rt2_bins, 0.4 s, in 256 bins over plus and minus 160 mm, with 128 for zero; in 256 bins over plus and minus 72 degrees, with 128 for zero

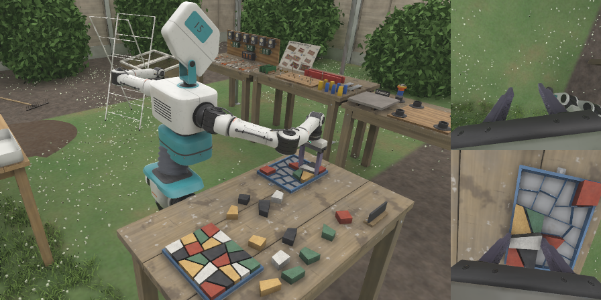R 488 -411 48, 0 0 -100, -11 99 0, 81. L 222 625 70, 0 0 -100, 49 -87 0, 68. Base. Camera -665 -1284 873, 53 71 -47, 81 -59 1

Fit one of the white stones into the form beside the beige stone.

0 128 128 127 128 128 128 64 128 128 128 128 128 128 120 128 128 128
